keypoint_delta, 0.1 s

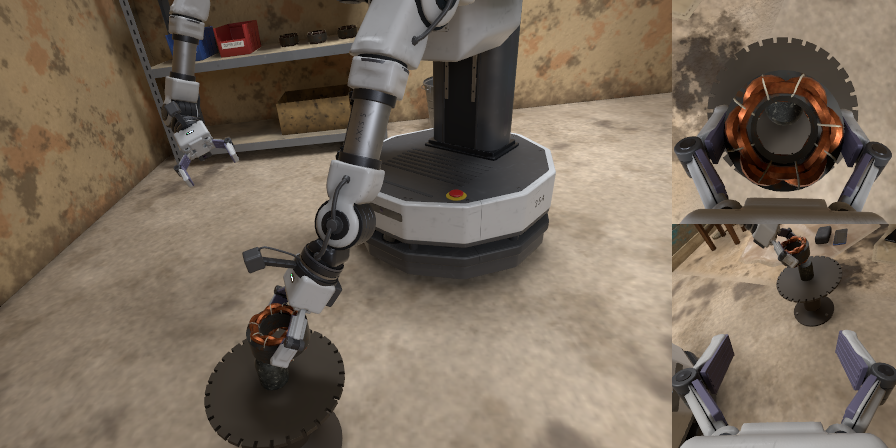R -305 307 798, 46 40 -79, -88 25 -39, 96. L -155 451 443, -61 78 -16, -25 0 97, 92. Camera 727, -7 51 86, 99 13 0

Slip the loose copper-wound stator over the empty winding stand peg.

R500500500500500500500500500 L493499498502500491498500510
